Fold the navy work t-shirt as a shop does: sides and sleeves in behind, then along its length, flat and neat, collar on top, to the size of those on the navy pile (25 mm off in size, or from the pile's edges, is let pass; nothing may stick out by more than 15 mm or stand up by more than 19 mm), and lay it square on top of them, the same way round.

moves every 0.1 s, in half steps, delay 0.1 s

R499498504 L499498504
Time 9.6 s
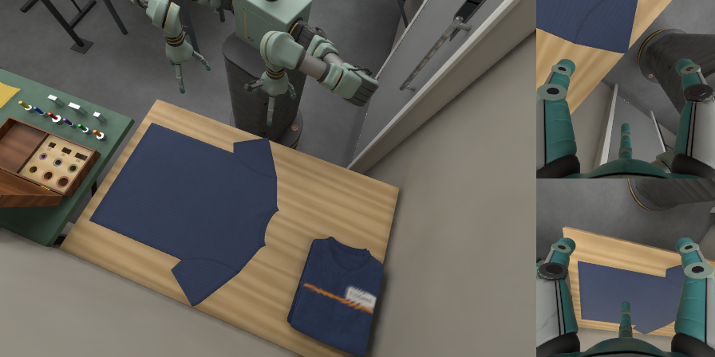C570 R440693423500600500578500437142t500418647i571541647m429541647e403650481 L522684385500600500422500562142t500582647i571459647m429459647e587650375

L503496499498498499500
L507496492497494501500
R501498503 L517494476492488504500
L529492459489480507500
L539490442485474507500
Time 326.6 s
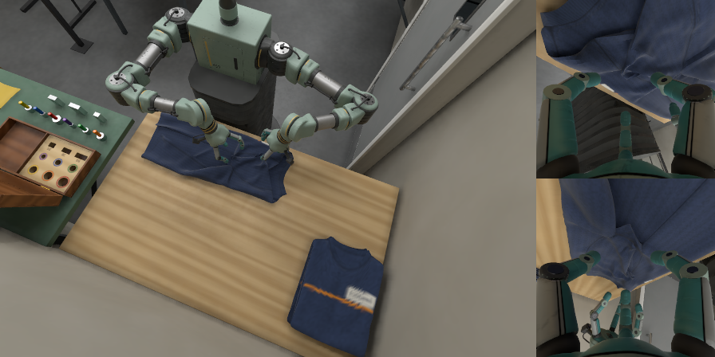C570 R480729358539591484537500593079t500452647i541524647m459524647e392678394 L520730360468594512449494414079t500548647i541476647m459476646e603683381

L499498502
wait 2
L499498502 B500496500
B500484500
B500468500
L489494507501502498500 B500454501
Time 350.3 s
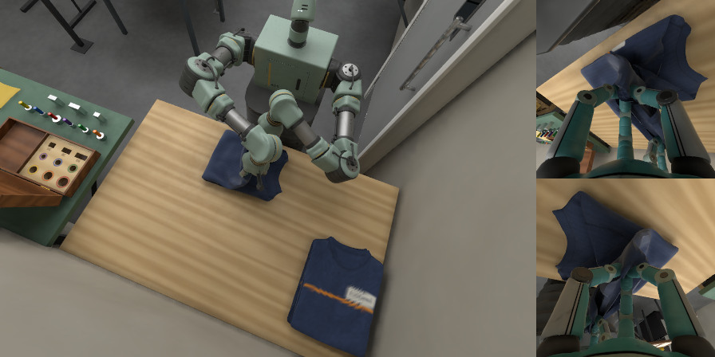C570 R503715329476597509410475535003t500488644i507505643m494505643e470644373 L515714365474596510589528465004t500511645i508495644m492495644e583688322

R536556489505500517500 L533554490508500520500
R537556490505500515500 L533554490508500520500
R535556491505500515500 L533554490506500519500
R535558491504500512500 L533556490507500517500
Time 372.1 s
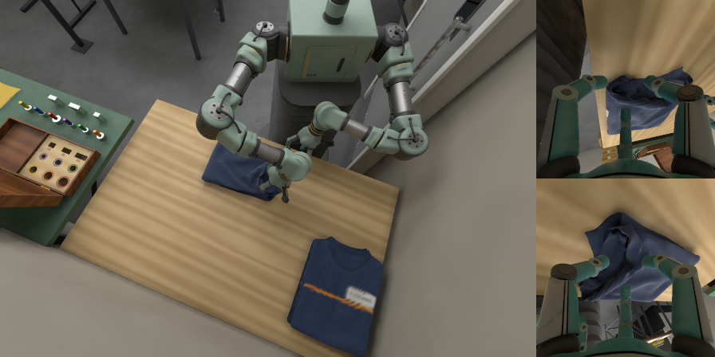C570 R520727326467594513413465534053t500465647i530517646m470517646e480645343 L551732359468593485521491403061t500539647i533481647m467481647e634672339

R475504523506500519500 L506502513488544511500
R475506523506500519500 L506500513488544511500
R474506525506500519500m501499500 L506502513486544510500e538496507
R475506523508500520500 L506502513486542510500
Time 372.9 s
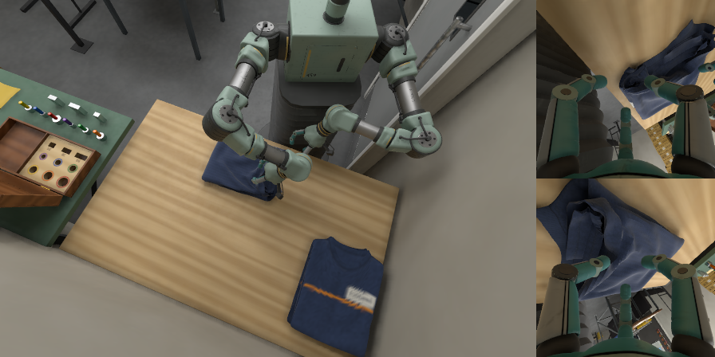C570 R512730332449584520422445531051t500467647i529517646m471517646e485645341 L552733363452587491475477406061t500539647i533481647m467481647e644672341

hold
R499498504 L501498504
hold
hold
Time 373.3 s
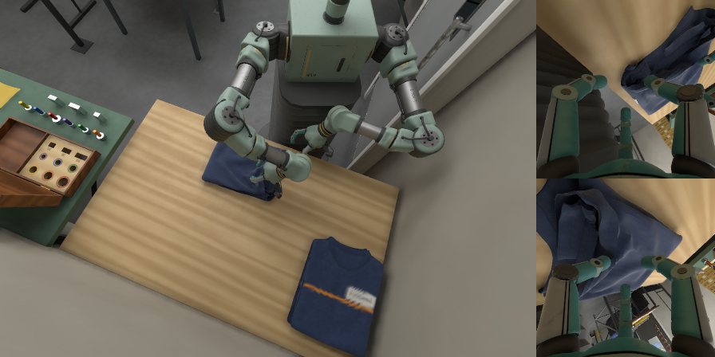C570 R511730333447582521424443530050t500467647i529517646m471517646e485645341 L553733363451587492470475408061t500539647i533481647m467481647e645672342

hold
hold
R503498503 L503498503
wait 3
R501496503
hold
hold
R502496501498502499500t500499500
R502496501497504497500t500498500i502501500m499501500
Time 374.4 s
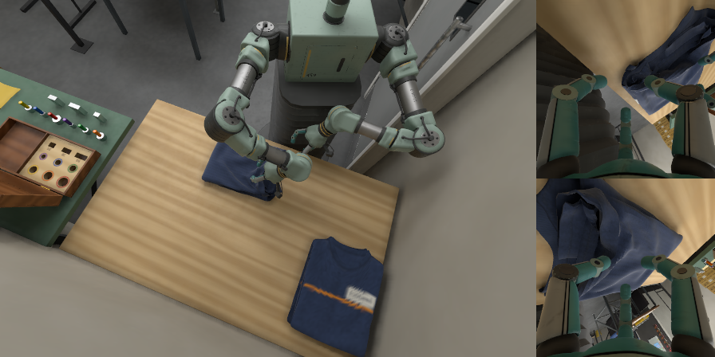C570 R511730333447582521424443530050t500467647i529517646m471517646e486645341 L553733363451587492470475408061t500539647i533481647m467481647e646672342

R504494499496508494500
R507492498495512490500t500496500i504502500m496502500
R510490497494518487500
R512490496491524482500t500496500i503502500m496502500
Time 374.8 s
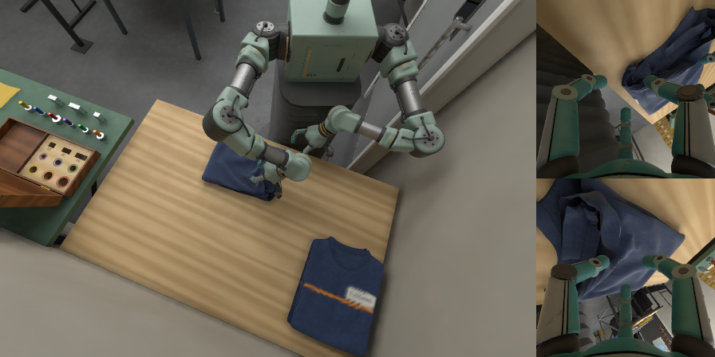C570 R512730333451585522423447535056t500464647i531518647m469518646e483645342 L553733363451587492470475408061t500539647i533481647m467481647e646672342

R513490494490528480500t500497500i503502500m497502500
R515488495489530477500t500496500i504502500m496502500
R515488495487530476500t500496500i504502500m496502500
R515488495487530476500t500496500m497502500
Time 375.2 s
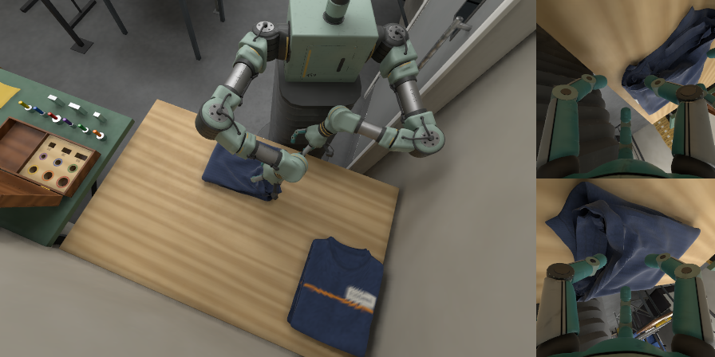C570 R515729332465591523424458550064t500460647i535520646m465520646e475647345 L553733363451587492470475408061t500539647i533481647m467481647e646672342

R515490495487530476500t500495500i504502500m496503500
R515492495487530476500
R514492496487530476500t500495500i505503500m495503500
R514494496489530477500
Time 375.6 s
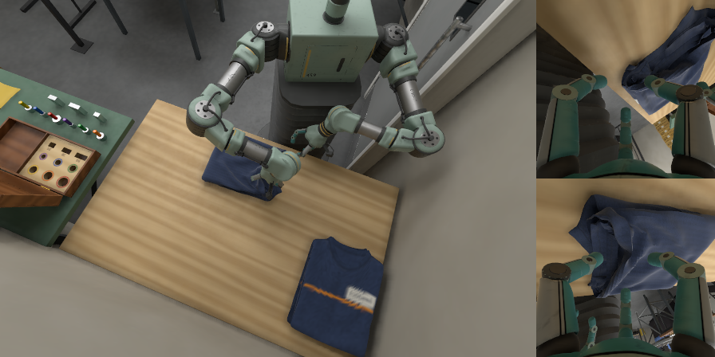C570 R517728330482596521430472565073t500455647i538522646m461523646e467651349 L553733363451587492470475408061t500539647i533481647m467481647e646672342

R515494499489530477500t500495500i505503500m495503500
R515496499489532477500m497502500
R515496499487530476500t500495500i504502500m496502500
R515498499489530477500i503502500m497502500
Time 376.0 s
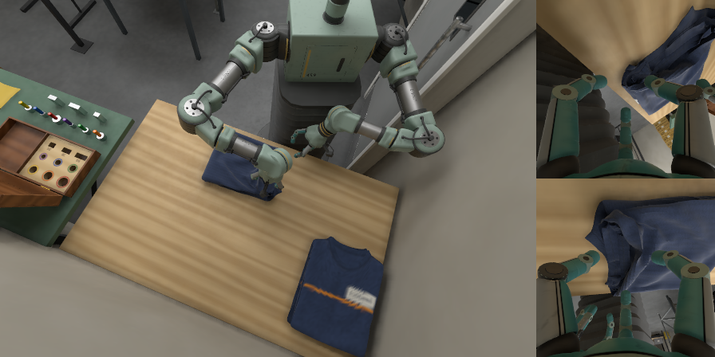C570 R520727329498599516440486579084t500450647i543525646m457525646e460655354 L553733363451587492470475408061t500539647i533481647m467481647e646672342

R515498499488528479500t500496500i504502500m496502500
R516498501488528479500t500497500m496502500
R516498501488528479500t500496500i504502500m496502500
R518500502489528477500m497502500
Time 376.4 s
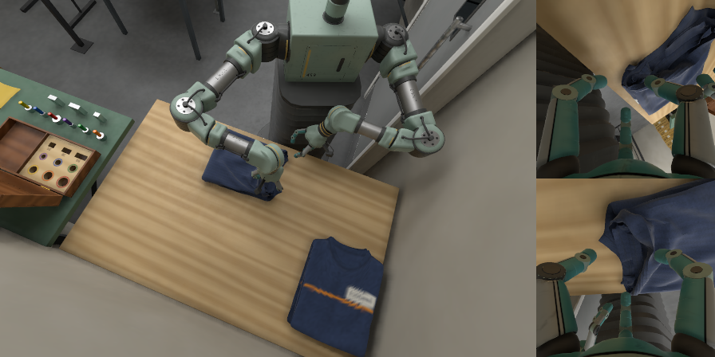C570 R523727329512599508453498588093t500445647i547527647m453527647e454660358 L553733363451587492470475408061t500539647i533481647m467481647e646672342

R516500501489528477500t500496500i504502500m497502500
R516502501489528477500t500497500i503502500m497502500
R514502503488528479500t500496500i504502500m497502500
R511502504488528479500m497501500
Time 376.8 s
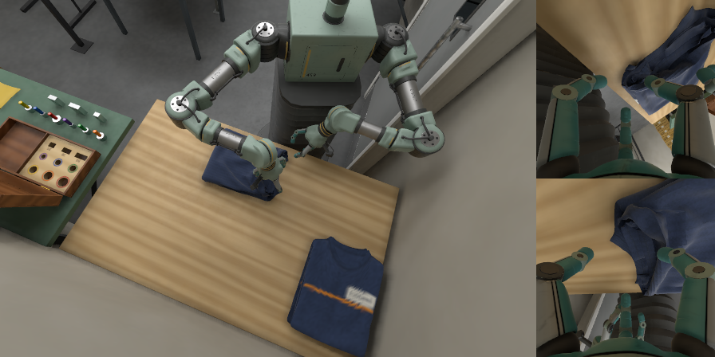C570 R526728328526597499468509594101t500441647i551529647m449529647e449665364 L553733363451587492470475408061t500539647i533481647m467481647e646672342

R509502503488528479500t500496500i503502500m497502500
R507502505488526479500
R505506504491520484500m498501500
R503512503
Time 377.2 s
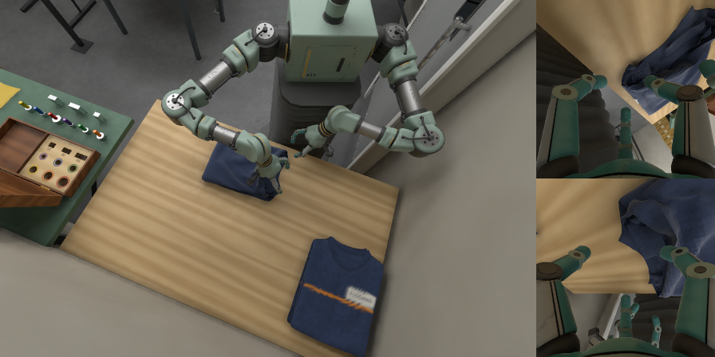C570 R528729328537592487487519597108t500437647i554531647m446531647e444669370 L553733363451587492470475408061t500539647i533481647m467481647e646672342

R501522503
R501530503
R501538503
R499540504
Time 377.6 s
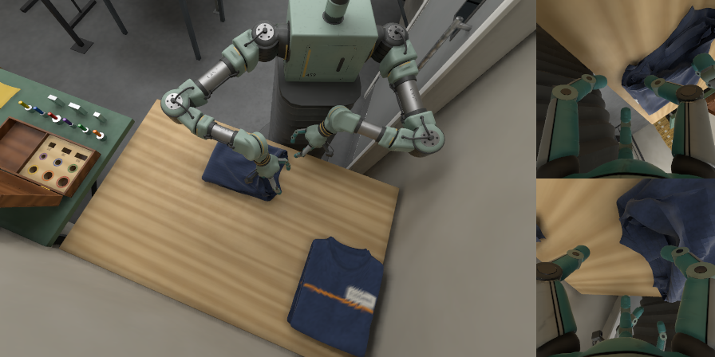C570 R528733328538591485489520597109t500437647i554531647m446531647e444672371 L553733363451587492470475408061t500539647i533481647m467481647e646672342

R499538504
R497530503
R499522504500502500500
R499512502
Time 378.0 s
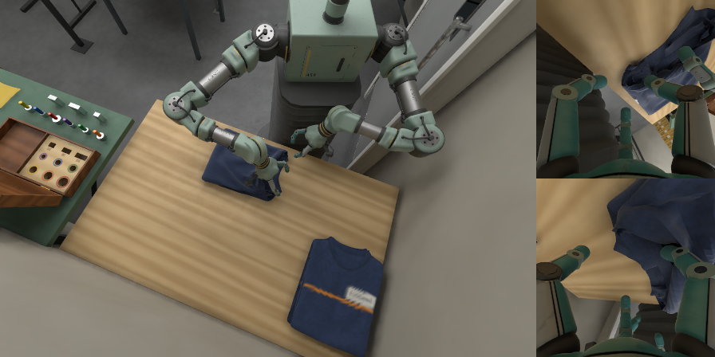C570 R527739329538591485489520597109t500437647i554531647m446531647e444675372 L553733363451587492470475408061t500539647i533481647m467481647e646672342

R504506501
R508500501
R516498497
R521498495
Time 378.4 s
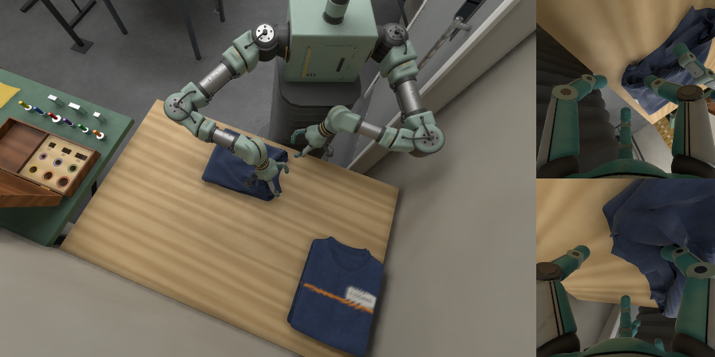C570 R527740328538591485490520597109t500437647i554531647m446531647e445676371 L553733363451587492470475408061t500539647i533481647m467481647e646672342

R529498491
R533498490
R536496489
R536496489
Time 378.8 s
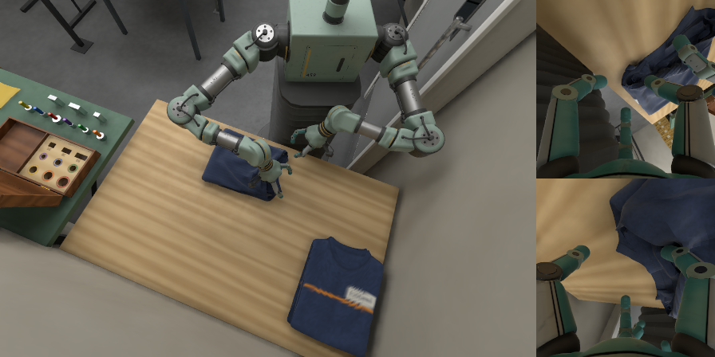C570 R532741327538591485490520597109t500437647i554531647m446531647e448677367 L553733363451587492470475408061t500539647i533481647m467481647e646672342

R536496489
R536496489
R536496489
R536494487
